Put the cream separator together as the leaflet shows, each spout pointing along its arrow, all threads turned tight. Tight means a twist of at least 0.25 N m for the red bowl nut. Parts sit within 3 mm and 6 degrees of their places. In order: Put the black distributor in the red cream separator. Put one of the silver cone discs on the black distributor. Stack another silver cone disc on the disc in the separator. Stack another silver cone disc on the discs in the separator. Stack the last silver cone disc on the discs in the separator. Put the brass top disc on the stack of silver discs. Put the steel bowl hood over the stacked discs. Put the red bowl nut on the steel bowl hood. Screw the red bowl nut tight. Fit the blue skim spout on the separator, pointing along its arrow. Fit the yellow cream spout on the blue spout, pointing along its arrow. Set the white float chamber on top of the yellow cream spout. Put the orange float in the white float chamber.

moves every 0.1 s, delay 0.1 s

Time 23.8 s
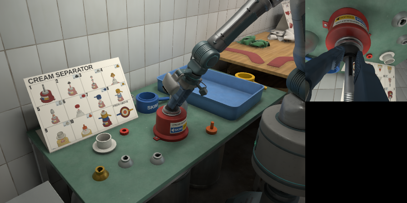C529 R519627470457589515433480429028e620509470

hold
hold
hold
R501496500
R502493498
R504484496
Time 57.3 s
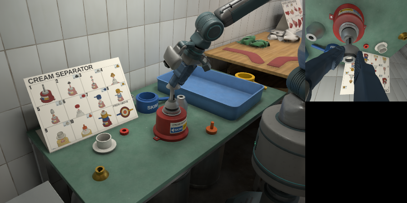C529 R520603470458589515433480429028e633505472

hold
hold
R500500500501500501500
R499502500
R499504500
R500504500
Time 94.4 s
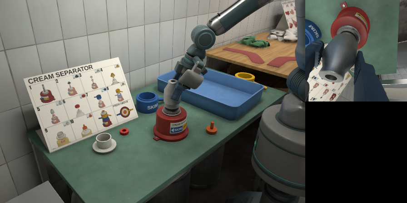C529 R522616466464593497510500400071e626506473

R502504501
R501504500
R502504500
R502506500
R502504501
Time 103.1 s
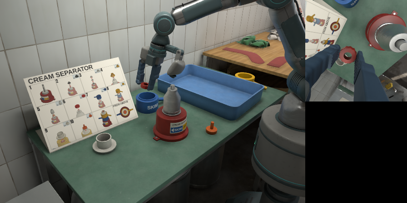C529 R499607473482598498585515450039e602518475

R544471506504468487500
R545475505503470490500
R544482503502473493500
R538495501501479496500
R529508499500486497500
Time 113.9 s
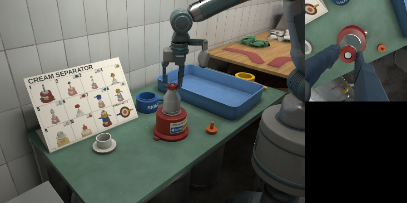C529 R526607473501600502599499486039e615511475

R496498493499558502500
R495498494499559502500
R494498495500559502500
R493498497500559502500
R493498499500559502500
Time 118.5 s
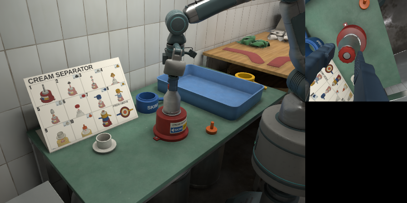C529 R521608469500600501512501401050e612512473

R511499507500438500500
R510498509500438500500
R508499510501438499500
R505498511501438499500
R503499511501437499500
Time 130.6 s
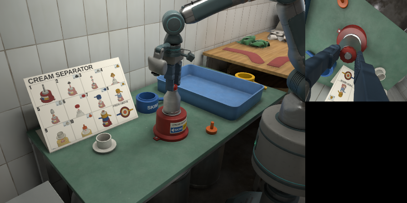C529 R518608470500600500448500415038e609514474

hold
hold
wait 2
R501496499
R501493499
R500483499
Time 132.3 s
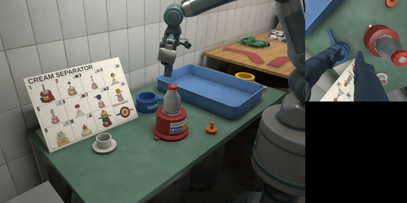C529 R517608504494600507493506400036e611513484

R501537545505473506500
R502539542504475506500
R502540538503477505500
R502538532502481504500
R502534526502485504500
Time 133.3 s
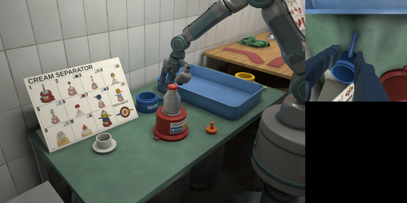C529 R517641534476597505551517415036e603521500

hold
hold
hold
R500499499
hold
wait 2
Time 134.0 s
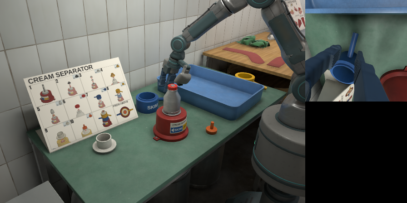C529 R517641534476597505550517415036e603521499

R500503500
R498509500500499500500
R496516501
R494520502500499500500
R493524501500499500500
R492525501
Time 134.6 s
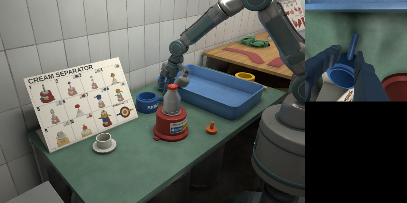C529 R515647534477597505551517416036e599524501

R493522500
R495517500
R497511500
R499507500
R499503501
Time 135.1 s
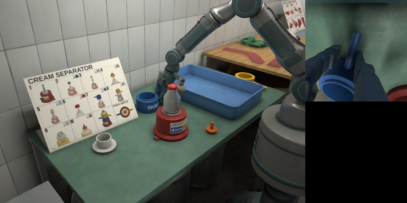C529 R512657535477597505552517416036e592530503

R500501502
R500500502
hold
hold
R501498500500500500464
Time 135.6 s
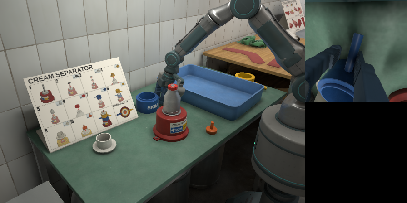C529 R511659535477597505552517416036e591531504

hold
hold
hold
hold
hold
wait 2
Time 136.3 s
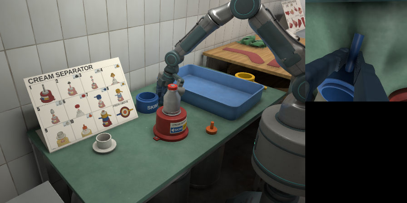C529 R511659535477597505552517416017e591531504

R501490499500501501500
R501479499500504501500
R501468498500511500500
R502463496500519500500
R501458493500527500500
R501455488499531500500
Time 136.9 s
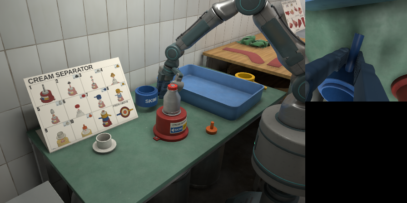C529 R511648534478597508539517410017e596526501

R501457483499534500500
R501461479500535500500
R501467475500536500500
R500469472500536501500
R501473470499536501500
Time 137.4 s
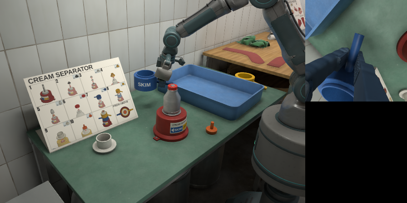C529 R511629526486597519483517403017e602520491

R500473470499536501500
R500475470499536500500
R499476470499537500500
R499476470499537500500
R499476470500537500500
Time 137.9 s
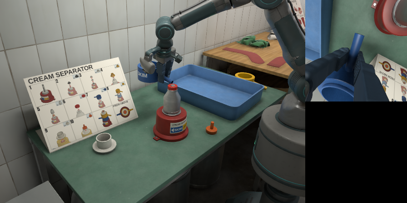C529 R511616510499597524429516432017e600520483

R499476469500536500500
R498476468500536500500
R498475469499536501500
R497476468499536500500
R497475467500536500500
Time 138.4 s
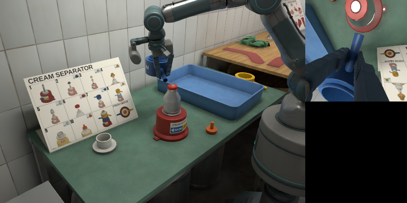C529 R509604495513597519402516488017e595523478

R496476464500536500500
R496477462500535500500
R497480460499534500500
R497485459499532500500
R498492460500528500500
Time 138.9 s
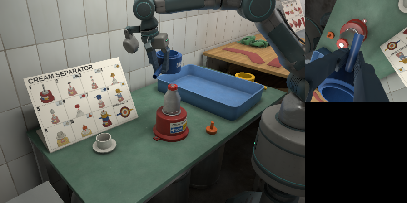C529 R507593476522597508413516547017e588529474

R499503466500522500500
R500512475500515500500
R501517487499508500500
R501516496
R502510500
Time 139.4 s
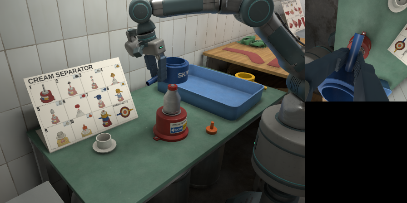C529 R506596461523597500434516574017e586531469

hold
hold
hold
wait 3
R502498501
hold
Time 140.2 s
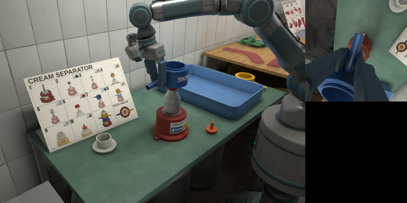C529 R506599461523597499434516574017e586531469

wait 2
R502502501
R502507501
R501512501501501500500
R500516501
R500523501
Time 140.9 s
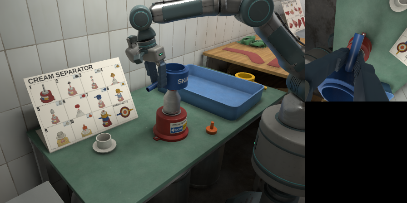C529 R506602461523597499435516574017e586531470

R501528501
R502531501
R502531500
R501532500
R501530500
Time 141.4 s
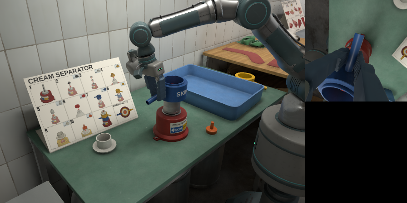C529 R505616462523597500435516574017e584534469

R502525501
R502518501
R502511501
R501506500
R501502500
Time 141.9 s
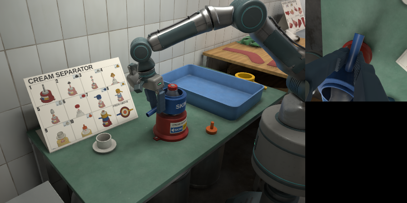C529 R505629462523597500435516574017e581536469

hold
hold
hold
R502500500499500499500
R502502499
R502503499
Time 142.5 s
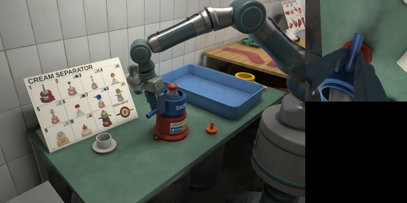C529 R505630461524597499435517574017e581537469

R502503499
R502503500
R502504500
R502504500
R502504500
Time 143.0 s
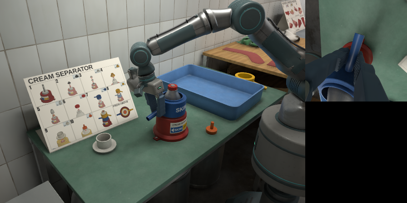C529 R506632461524597499435517574017e580538469

hold
hold
hold
R501499500499501500500
R501499500497501500500
R501499501495500500500
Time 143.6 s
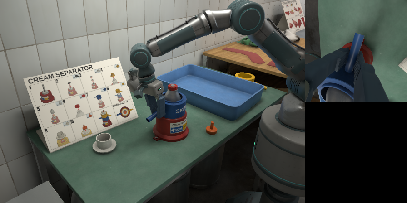C529 R505633461524597499435517574017e580538469

R502499501495500500500
hold
hold
hold
R502498500500500500519
hold
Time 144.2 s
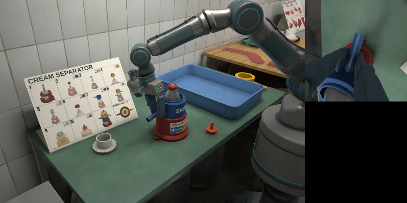C529 R506634461524597494435521573017e580538471

hold
hold
R501499501
hold
hold
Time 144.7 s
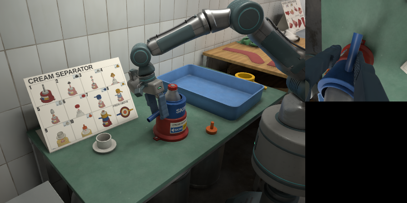C529 R506634461524597493435521573036e580538471

hold
R501496501
R500493502
R498483504
R497472505
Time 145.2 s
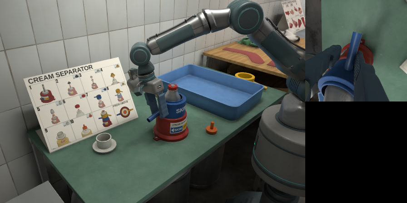C529 R505632462524597493435521573036e580538471

R496458507
R497449510
R501441515
R508440519500499500500
R523448525501494500500
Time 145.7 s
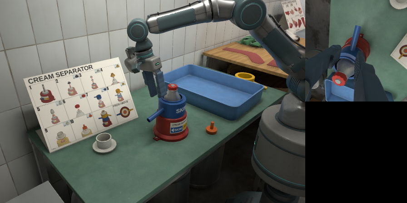C529 R504609467524597493435521573036e582535473

R538462530502490500500
R551480535502487500500
R555494536502486500500
R557504537503484499500
R556507537503484500500
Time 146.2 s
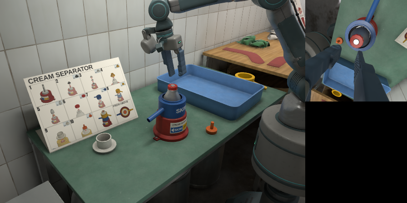C529 R524597483524597500422519560036e601519478

R555509538503483500500
R555509539503482501500
R553510540503481501500
R553510540503481501500
R552511540503481501500
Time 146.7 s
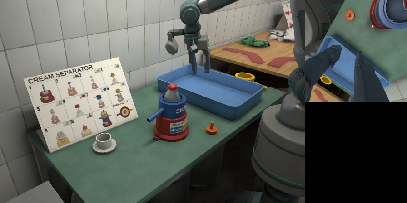C529 R551602502520597511407515534036e624507480

R552511540503481501500
R552512540503480502500
R551512540503480502500
R551512539503480502500
R550512539503480502500
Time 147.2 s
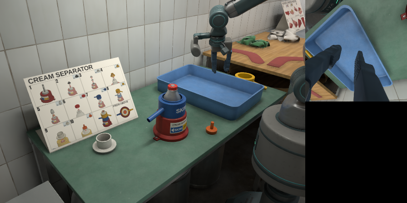C529 R577608522511597521401511502036e646502479

R550513539503480502500
R550514539502480502500
R550515538502480502500
R550515538502481503500
R550516537502482503500
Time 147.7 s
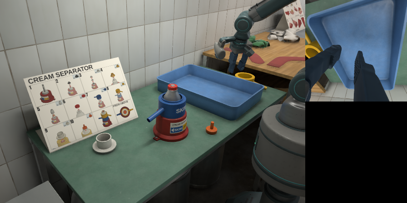C529 R601616541498597525406507468036e661502472

R551516537502482502500
R550517536502482502500
R550518535502483502500
R550520535502484501500
R551521535501485501500
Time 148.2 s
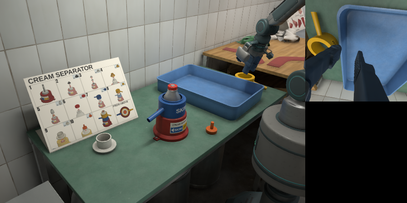C529 R626625559485596524420502440036e658502473

R551522534501486501500
R550522532501487501500
R544520528501489501500
R537518524500491500500
R527517518500494500500
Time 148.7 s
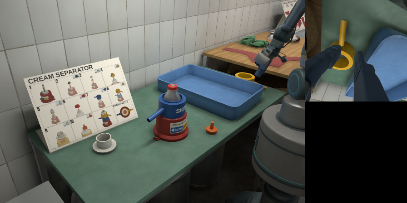C529 R649636575476595520436500423036e659504495

R519517512
R510511505501499500500
R504504501
hold
R500499499500500499500
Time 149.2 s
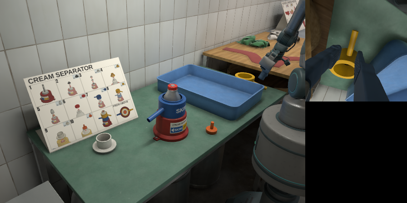C529 R656642579475595519440500420036e663507507

hold
hold
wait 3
R499499498
R498499497
hold
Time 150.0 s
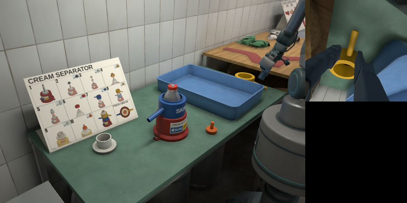C529 R656642579476595518440500420036e662507507

hold
hold
R501503501
R501508503
R500514506
R499517506500499501500
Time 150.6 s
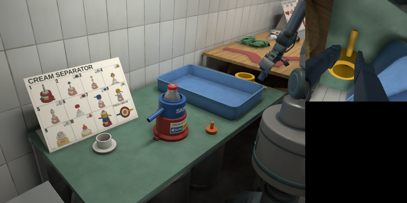C529 R655643579476595518440500420036e663507509

R498521505
R497523503
R496520502
R497515501
R498510501
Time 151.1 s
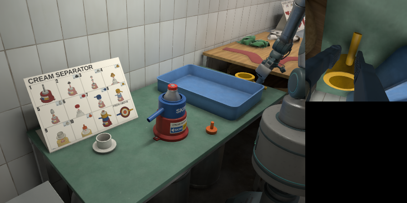C529 R654654582475595518440499420036e664512520

R499506500
R500503501
R501502501
hold
hold
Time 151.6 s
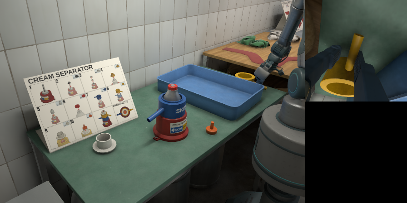C529 R654658583475595518440499420036e664514524

hold
R500498499501500500464
hold
hold
hold
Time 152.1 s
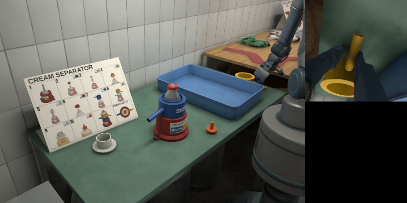C529 R654658583475595519440500420020e664514524

hold
hold
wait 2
R500489498
R499477498
R497463496
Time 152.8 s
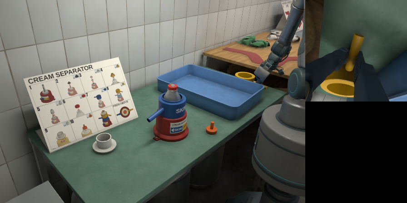C529 R654656583475595519440500420017e664514523

R493454494
R487445490
R481442485500498500500
R472445478500494500500
R465451472500489501500
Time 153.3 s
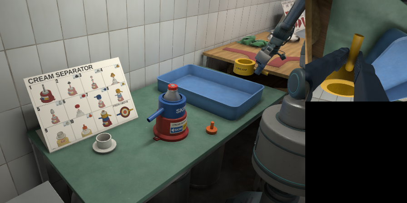C529 R648631579475595519442501419017e660505501

R458460466499486501500
R454467463499484501500
R451473461499483501500
R450476460499482501500
R449479459499481502500
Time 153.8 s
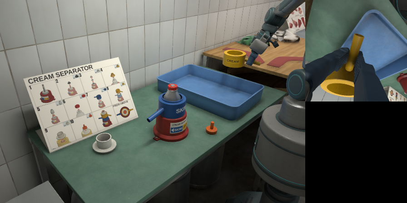C529 R626614562472595511463501407017e657502477

R449480458499480502500
R449481458499480502500
R449481459499480502500
R449481459499479502500
R450480459499479502500
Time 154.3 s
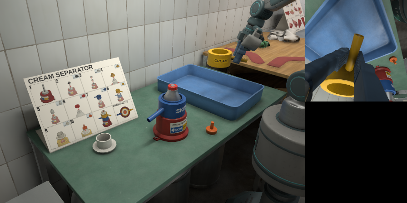C529 R601604542470595501496500400017e662502466

R450481458499479501500
R450482457499479501500
R449484457498480501500
R449486457498480502500
R449489456498481502500
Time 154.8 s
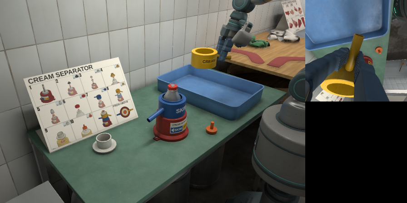C529 R576595521472596491530499405017e664502470

R449492455499481502500
R449494454499482501500
R450496454499483501500
R453498456498485501500
R456500460498487502500
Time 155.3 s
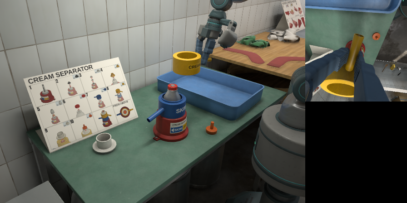C529 R551592499477596483557499418017e652502477

R463503467498490502500
R471507474499493501500
R483513484499496501500
R493516493
R500512498
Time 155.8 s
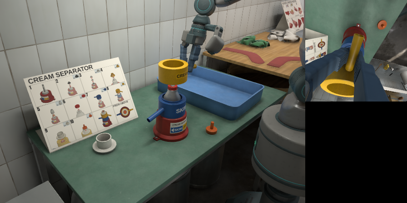C529 R536596486479595479568499426017e639503480

R501504500
hold
hold
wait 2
R502499501
hold
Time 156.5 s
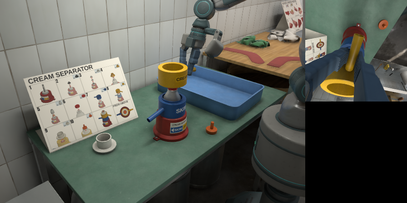C529 R536599486478595478568499426017e637504480

hold
hold
R501501500
R502505500
R502510499500499501500
R502513499
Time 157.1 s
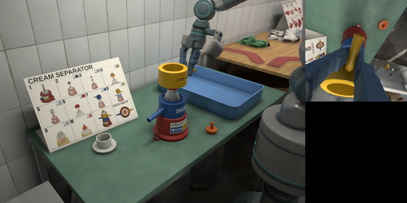C529 R536600486478595478568499426017e637504480

R502518499
R502521500
R501519500
R501514500
R501508500
